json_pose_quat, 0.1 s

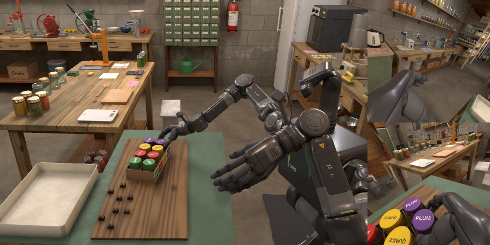R 427 -601 95, 71 3 -70, 4 -100 0, 57, tips 17 10 124, 24 82 125, 6 82 125, -10 43 56, -22 42 51. L 481 171 446, 57 -57 -59, -73 -68 -5, 96, tips 15 12 123, 21 -106 124, 4 -106 125, -13 -107 122, -28 -104 102. Base. Camera 789 739 871, -30 -85 -43, -94 33 0
{"right": {"position": [0.427, -0.601, 0.095], "rotation": [0.008, -0.923, -0.019, -0.384], "gripper": 0.057, "thumb": [0.017, 0.010, 0.124], "index": [0.024, 0.082, 0.125], "middle": [0.006, 0.082, 0.125], "ring": [-0.010, 0.043, 0.056], "little": [-0.022, 0.042, 0.051]}, "left": {"position": [0.481, 0.171, 0.446], "rotation": [0.159, 0.813, -0.365, 0.425], "gripper": 0.096, "thumb": [0.015, 0.012, 0.123], "index": [0.021, -0.106, 0.124], "middle": [0.004, -0.106, 0.125], "ring": [-0.013, -0.107, 0.122], "little": [-0.028, -0.104, 0.102]}, "base": [0.000, 0.000, 0.000]}

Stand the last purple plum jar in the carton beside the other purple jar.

{"right": {"position": [0.427, -0.601, 0.094], "gripper": 0.064, "thumb": [0.016, 0.007, 0.124], "index": [0.024, 0.086, 0.125], "middle": [0.006, 0.085, 0.125], "ring": [-0.010, 0.042, 0.061], "little": [-0.021, 0.040, 0.056]}, "left": {"position": [0.482, 0.171, 0.446]}}
